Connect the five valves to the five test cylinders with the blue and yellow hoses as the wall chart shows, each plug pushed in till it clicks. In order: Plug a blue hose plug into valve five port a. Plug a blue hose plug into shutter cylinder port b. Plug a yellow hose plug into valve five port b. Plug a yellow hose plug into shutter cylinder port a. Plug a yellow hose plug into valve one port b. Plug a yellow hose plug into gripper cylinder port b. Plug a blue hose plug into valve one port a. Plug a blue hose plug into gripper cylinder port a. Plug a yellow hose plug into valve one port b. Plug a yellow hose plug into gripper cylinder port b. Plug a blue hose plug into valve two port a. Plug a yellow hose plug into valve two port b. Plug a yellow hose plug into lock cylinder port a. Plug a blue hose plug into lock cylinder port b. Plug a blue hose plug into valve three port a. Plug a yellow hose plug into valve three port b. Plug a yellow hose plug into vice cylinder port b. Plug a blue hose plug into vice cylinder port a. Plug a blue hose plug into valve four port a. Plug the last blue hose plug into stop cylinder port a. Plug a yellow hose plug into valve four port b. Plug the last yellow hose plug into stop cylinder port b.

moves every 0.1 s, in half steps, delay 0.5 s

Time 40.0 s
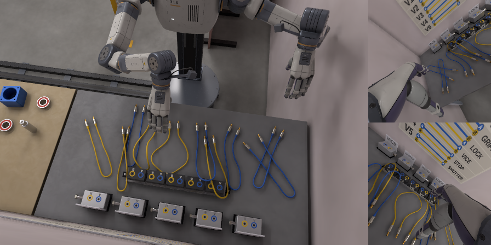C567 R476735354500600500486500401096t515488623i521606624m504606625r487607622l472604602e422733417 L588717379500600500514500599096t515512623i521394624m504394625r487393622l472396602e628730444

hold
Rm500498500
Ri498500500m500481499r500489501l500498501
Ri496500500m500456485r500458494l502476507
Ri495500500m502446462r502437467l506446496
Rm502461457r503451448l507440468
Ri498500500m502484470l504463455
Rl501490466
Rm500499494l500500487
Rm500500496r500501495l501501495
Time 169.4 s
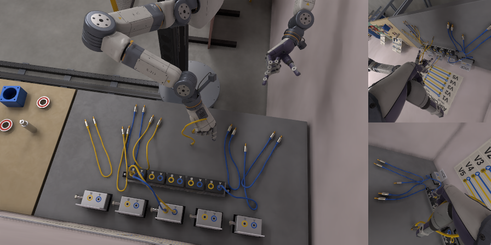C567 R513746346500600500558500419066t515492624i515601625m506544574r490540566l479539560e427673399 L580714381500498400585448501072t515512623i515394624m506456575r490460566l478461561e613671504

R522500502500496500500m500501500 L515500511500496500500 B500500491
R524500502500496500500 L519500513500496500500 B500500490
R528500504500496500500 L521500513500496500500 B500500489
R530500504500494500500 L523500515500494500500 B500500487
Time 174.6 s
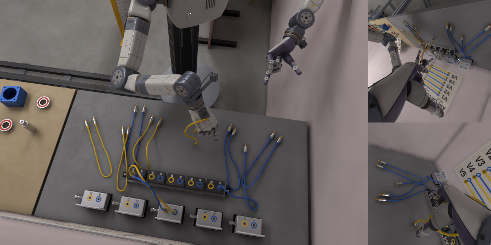C567 R515746346500600500559500419066t515492624i515601625m506544574r490540566l479539560e435739396 L581714382501498400585448502072t515512623i515394624m506456574r490460566l478460560e639676498

hold
hold
R500500500 L487510498501502502500t500495501i500505501
Rm500500501 L472522496505504504500t500488502i500511502
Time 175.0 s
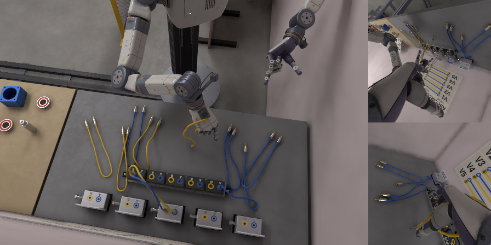C567 R515746346500600500559500419066t515492624i515601625m507544574r490540566l479539560e436739396 L582714382500498400585448502072t515512623i515394624m506456574r490460566l478460560e639676498

L455536495507506507500t500486501i500513501
L442544493511508510500t500489498i500513494
L431552491513512513500t500490492i500511489
Rm501500500 L423556489517516516500t500488484i500512483
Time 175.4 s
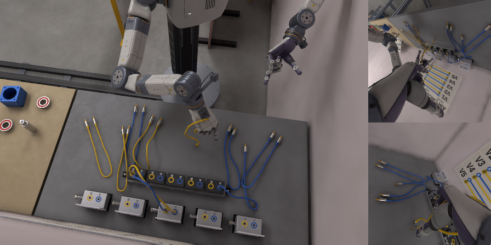C567 R515746346500600500559500419066t515492624i515601625m506544574r490540566l479539560e436739396 L582714382500498400585448502072t515512623i515394624m506456574r490460566l478460560e639676498

L419562487519518519500t501490485i501510488
L416560486519518519500t500493490i500503494
L418562485520518521500t500496496i500503499
L417560483520520521500t500497499i500502500
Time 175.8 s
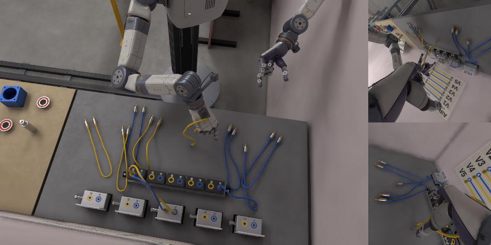C567 R515746346500600500559500419066t515492624i515601625m506544575r490540566l479539560e436739396 L573721381497502400588452496049t515497624i515411624m506456574r490460566l478460560e640681492

L417560480520520521500i501504499r500500499
L415558477520520521500i500501500
L416558474520518521500
Rm499500500 L418556470518516517500i500499500
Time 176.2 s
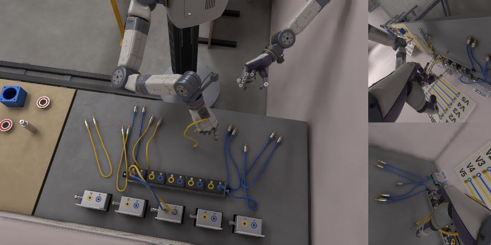C567 R515746346500600500559500419066t515492624i515601625m507544575r490540566l479539560e436739396 L556733378484514402591464480029t516484608i516424608m506456574r490460566l478460560e637688477

L419554468517516516500i500499500e432526424
L420550465513514513500r500500501
L427544465508508509500
L437538466505504504500
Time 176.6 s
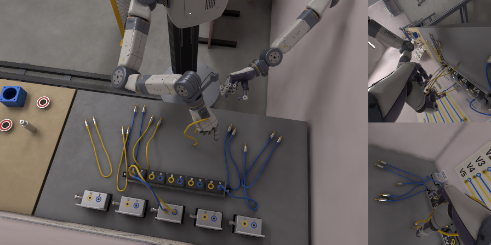C567 R515746346500600500559500419066t515492624i515601625m507544575r490540566l479539560e436739396 L539746375468524408591482464025t516481607i517427607m506456574r490460566l478460560e629695461

L448528469
L458520470
Rm501500499 L468516475
L477510481
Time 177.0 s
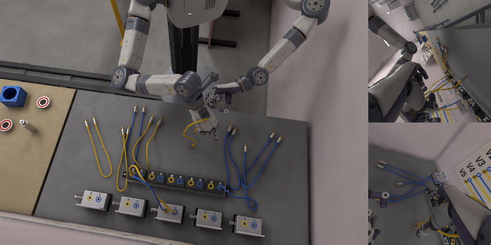C567 R515746346500600500559500419066t515492624i515601625m506544575r490540566l479539560e436739396 L521757368455530416588497452025t516481607i516426608m506456574r490460566l478460560e616701446

L489504490
hold
hold
hold
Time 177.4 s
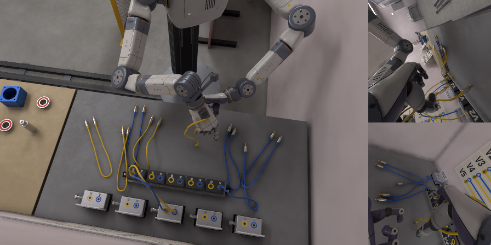C567 R515746346500600500559500419066t515492624i515601625m506544575r490540566l479539560e436739396 L510764362453531417587500451025t516481607i516426608m506456574r490460566l478460560e605708438

L500500500
Rm499500500
hold
hold
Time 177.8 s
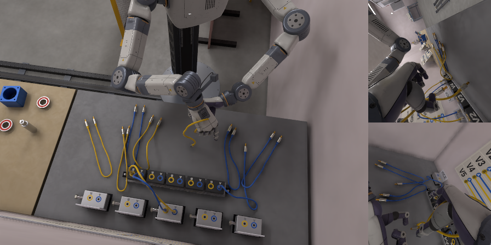C567 R515746346500600500559500419066t515492624i515601625m507544574r490540566l479539560e436739396 L507765359453531417587500451025t516481607i516426608m506456574r490460566l478460560e602709436

hold
Rm500499501
hold
Rm501500501
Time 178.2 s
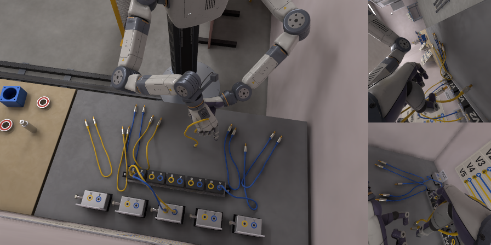C567 R515746346500600500559500419066t515492624i515601625m506544574r490540566l479539560e436739396 L507765359453531417587500451025t516481607i516426608m506456574r490460566l478460560e602709436

Rm501500500
hold
hold
hold
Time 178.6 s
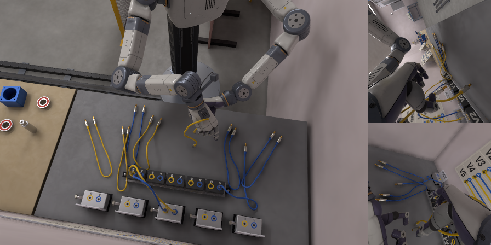C567 R515746346500600500559500419065t515492624i515601625m506544574r490540566l479539560e436739396 L507765359453531417587500451025t516481607i516426608m506456574r490460566l478460560e602709436

hold
hold
hold
hold
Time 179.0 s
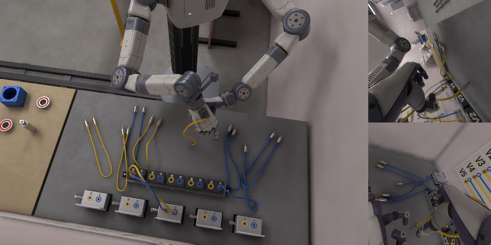C567 R515746346500600500559500419065t515492624i515601625m507543575r490540566l479539560e436739396 L507765359453531417587500451025t516481607i516426608m506456574r490460566l478460560e602709436

Rm499501500
hold
hold
hold
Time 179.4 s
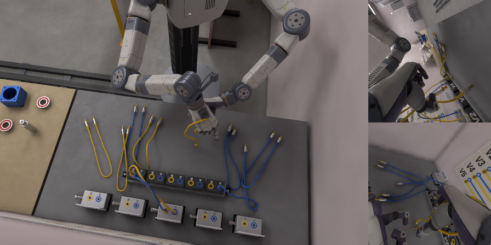C567 R515746346500600500559500419065t515492624i515601625m507543574r490540566l479539560e436739396 L507765359453531417587500451025t516481607i516426608m506456574r490460566l478460560e602709436

hold
hold
Rm501499499
hold
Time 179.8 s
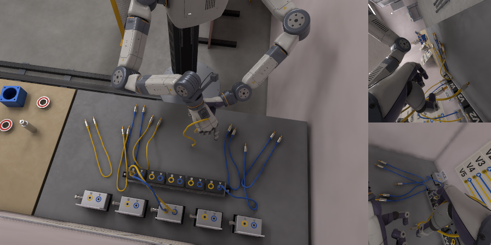C567 R515746346500600500559500419066t515492624i515601625m506544575r490540566l479539560e436739396 L507765359453531417587500451025t516481607i516426608m506456574r490460566l478460560e602709436

hold
L497506483t500497500i500503500
L492510468t500497499i500504499r500500499l501500499
L487514456i500502500l501501500
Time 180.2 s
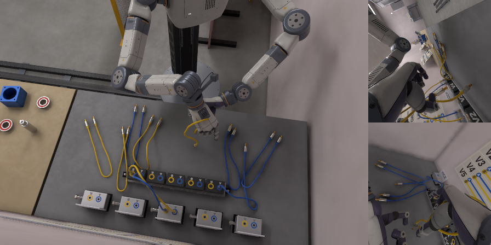C567 R515746346500600500559500419066t515492624i515601625m506544575r490540566l479539560e436739396 L507765359453531417587500451025t516481607i516426608m506456574r490460566l478460560e602709436

L484516456t501496499i501504499m500500499l500500499
L487512463t501500500i500500501m499500500l500501500
L490508476m500500501
Rm499500501 L495504489m500500501r500500501
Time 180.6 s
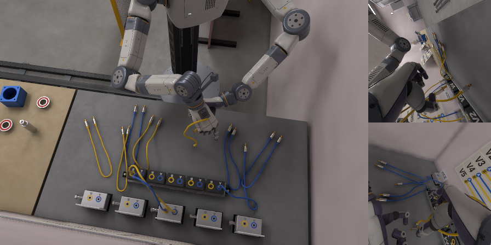C567 R515746347500600500559500419065t515492624i515601625m507543574r490540566l479539560e436739396 L507765358453531417587500451024t516480607i516426608m506456574r490460566l478460560e601709435

Li500499500
Ll500499500
Rm500501500 Lt500495501i501505500
Lt500495500
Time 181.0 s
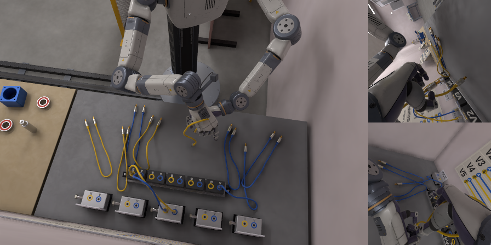C567 R515746346500600500559500419065t515492624i515601625m507543574r490540566l479539560e436739396 L504768349453531417587500451018t517476606i517430607m506456574r490460566l479461559e592711431

Lt500496500i500505500
Lt500498500i500505500
Rm501500500 Li500505500
Lt500498500i500505500
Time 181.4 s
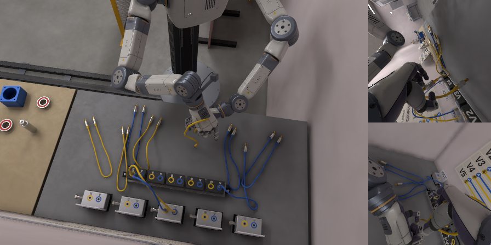C567 R515746346500600500559500419065t515492624i515601625m506543574r490540566l479539560e436739396 L503768348453531417587500451021t517478606i517428608m506456575r490460566l479461559e590712431

Rm501499500 Lt501497500i501505500
Rm500499500 Lt501496500i501505500
Lt500496500i501506500
Lt500496500i501506500
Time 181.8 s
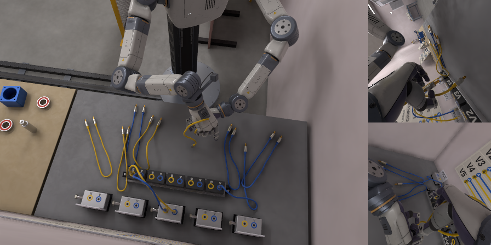C567 R515746346500600500559500419066t515492624i515601625m506544574r490540566l479539560e436739396 L503768348453531417587500451013t517473607i517435608m506456575r490460566l479461559e590712431

Lt500501499i500501499
Lt501492495i502508494m500500498r500499498l500500499
Lt502483491i503515489m500500497r500500497l500500497
Lt503478488i504519486m500500497r500500497
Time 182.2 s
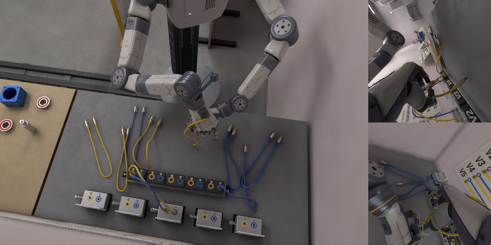C567 R515746346500600500559500419066t515492624i515601625m507544574r490540566l479539560e436739396 L503768348453531417587500451006t518470607i518441608m506456575r490460566l479461559e590712431

Li503518487m500500497r500500497l501499497
Rm499500500 Lt502480489i504520487m500500497r500500497
Lm500500497r500500497l501499498
Lm500500497r500500497l500500498
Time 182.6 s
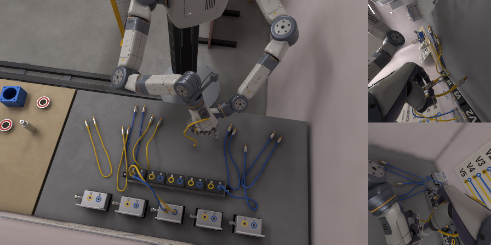C567 R515746346500600500559500419065t515492624i515601625m506543574r490540566l479539560e436739396 L503768348453531417587500451003t518468606i519444607m506456574r490460566l479461559e590712431

hold
Rm501500500 Lt503480488i504520485m500500497r500499497l500500498
hold
Lm500500497l500499498
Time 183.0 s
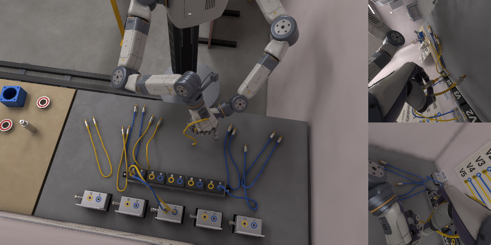C567 R515746346500600500559500419065t515492624i515601625m506543574r490540566l479539560e436739396 L503768348453531417587500451000t518465605i519445607m506456570r490460562l479460555e590712431

Lr499499499
hold
Lm500499499r499499499
hold
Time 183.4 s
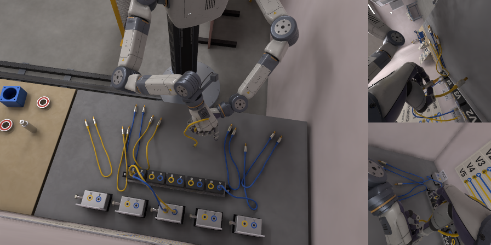C567 R515746346500600500559500419065t515492624i515601625m506543574r490540566l479539560e436739396 L503768348453531417587500451000t517465605i519445608m506456567r491460559l479460553e590712431

hold
Rm499500500
hold
hold
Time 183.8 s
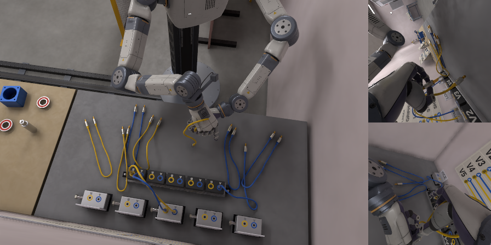C567 R515746346500600500559500419065t515492624i515601625m506543574r490540566l479539560e436739396 L503768348453531417587500451000t517465605i519445608m506456564r490459557l478459551e590712431

hold
Rm501500500
hold
hold
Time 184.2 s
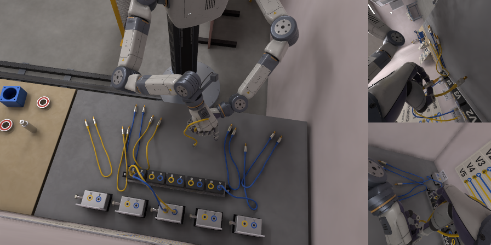C567 R515746346500600500559500419065t515492624i515601625m506543574r490540566l479539560e436739396 L503768348453531417587500451000t517465605i519445608m506455563r490458556l478459551e590712431

hold
hold
hold
hold
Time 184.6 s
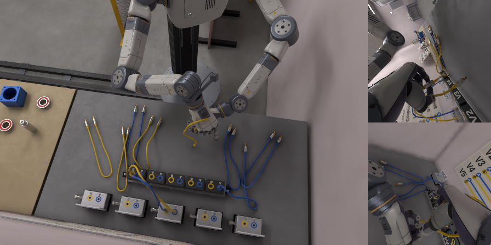C567 R515746346500600500559500419065t515492624i515601625m506543574r490540566l479539560e436739396 L503768348453531417587500451000t517465605i519445608m506455563r490458556l478459551e590712431

hold
Rm499500500
Lt504481489r500499499
hold
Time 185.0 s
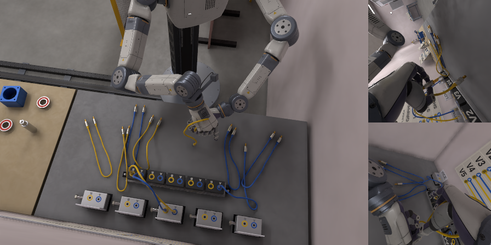C567 R515746346500600500559500419065t515492624i515601625m506543574r490540566l479539560e436739396 L503768348453531417587500451000t517465605i519445608m506455563r490458556l478459551e590712431

L510500505e509494504
Rm501500500 L526498515e524490509
L546494526e548486520
L563486534e562478528
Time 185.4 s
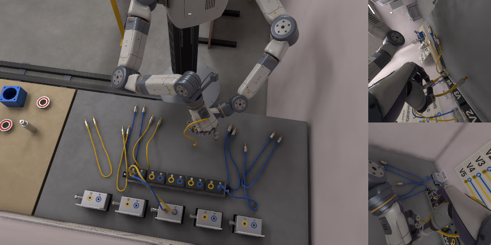C567 R515746346500600500559500419065t515492624i515601625m506543574r490540566l479539560e436739396 L503768348453531417587500451000t517465605i519445608m506455563r490458556l478459551e590712431

Re498502501 L579478541503502498500e565456533
L589466542510506494500
L592454542519512488500
L587442538526516484500e522394531
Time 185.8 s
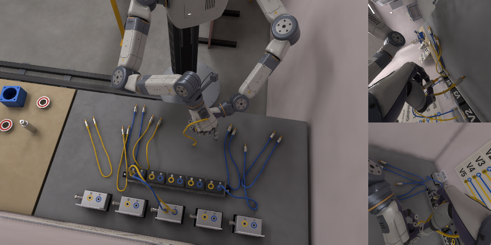C567 R515746346500600500559500419065t515492624i515601625m506543574r490540566l479539560e436739396 L505769349453531417587500451000t518465605i519445608m506455563r490457556l478459551e593711432

L580436531528516480500e513408529
L569438524526514482500e510430527
L554444516522512486500e506450522
L542452512517510490500e505468516
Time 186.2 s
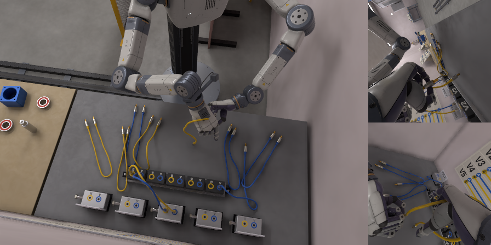C567 R515746346500600500559500419065t515492624i515601625m506543574r490540566l479539560e436739396 L521764357453534419586499450000t518465605i519445608m506455563r490457556l478459551e605702438

L530460507512506493500e506478513
L521472504507504496500e505488509
L512482500503502498500e503494505
Le501498502
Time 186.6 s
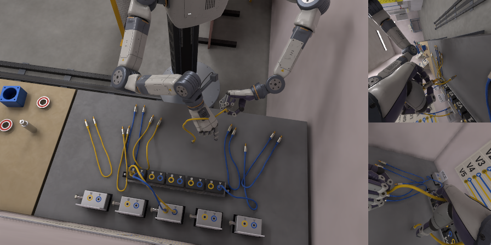C567 R515746346500600500559500419065t515492624i515601625m506543574r490540566l479539560e436739396 L537753365450552431581499441000t518465605i519445607m506455563r490457556l478459551e610685444

hold
Lt502483489i503516489
Lt502482489
Li503517488
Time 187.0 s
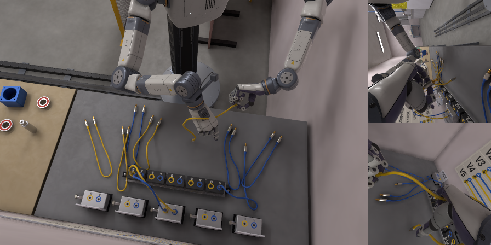C567 R515746346500600500559500419065t515492624i515601625m506543574r490540566l479539560e436739396 L543745367450560438578500437000t518465605i519445607m506455563r490457556l478459551e611679447

L501500502t503480487i504518486
L505502504t503479486i504519485
L506504506501500497500
L509506506e511508507
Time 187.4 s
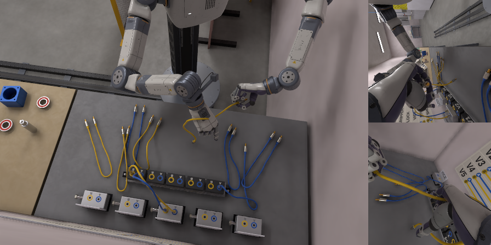C567 R515746346500600500559500419065t515492624i515601625m506543574r490540566l479539560e436739396 L544744367450561439577500437000t518461604i520451605m506455563r490457556l478459551e611679447

L510504508t503478485i505519484
L510506508
L509504506
L509504506i505520483
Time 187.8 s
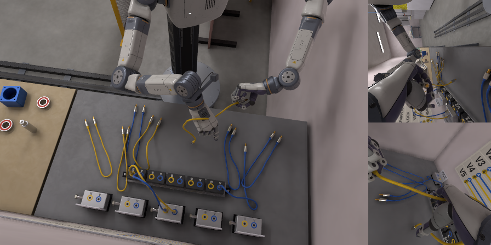C567 R515746346500600500559500419065t515492624i515601625m506543574r490540566l479539560e436739396 L544744367450561439577500437000t518460605i520451606m506455563r490457556l478459551e611679448

L509504506e512506509
L510504508e514510508
L510506508e514512508
L509506506t503478484
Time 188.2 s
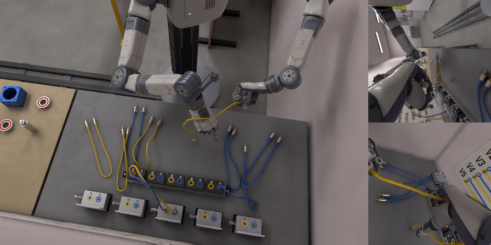C567 R515746346500600500559500419065t515492624i515601625m506543574r490540566l479539560e436739396 L546746369450562439577500437000t518460606i520451607m506455563r490457556l478459551e613680449

L509506506t501487492i502510492
L509504506m500500502r500500501l500500501
L500500500t502485491i503512491r500500502
Lt503481487i504516487
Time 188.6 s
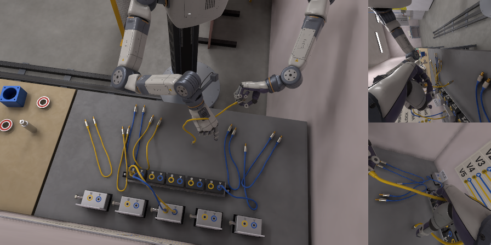C567 R515746346500600500559500419065t515492624i515601625m506543574r490540566l479539560e436739396 L548747370450562439577500437000t518460606i520451607m506455563r490457556l478459551e615682450

hold
Li504516487m500500499r500500499
hold
hold
